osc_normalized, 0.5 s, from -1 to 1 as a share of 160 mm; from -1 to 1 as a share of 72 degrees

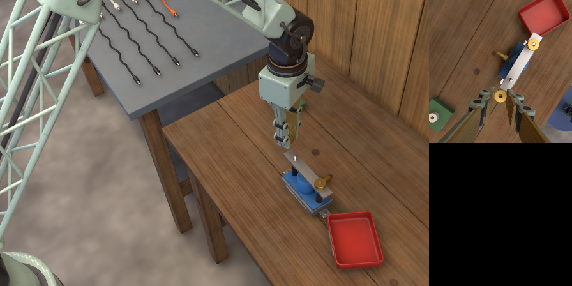R 798 42 148, -1 -1 -100, -92 -39 1, 26. Camera 313 -652 1140, 24 60 -76, 86 -50 -12

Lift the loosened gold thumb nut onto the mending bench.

[0.071, 0.336, -0.240, 0.000, -0.004, -0.278, 0.80]
